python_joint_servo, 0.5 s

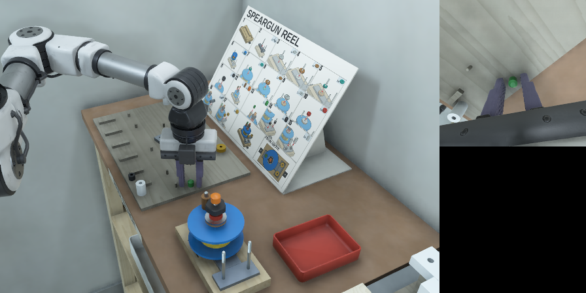R joints -62 93 89 131 87 89 63, 605 -20 883, 0 0 -100, 75 -66 0, 26. Torso joints 614. Base. Camera 191 -638 1503, 51 64 -58, 78 -62 0
arm.servo_j([-1.082, 1.630, 1.560, 2.278, 1.519, 1.545, 1.097])
arm.gripper.move(0.026)
torso.move(0.614)
base.move(0.000, 0.000, 0.000)

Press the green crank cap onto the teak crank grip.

arm.servo_j([-1.083, 1.630, 1.559, 2.278, 1.519, 1.545, 1.097])
arm.gripper.move(0.000)
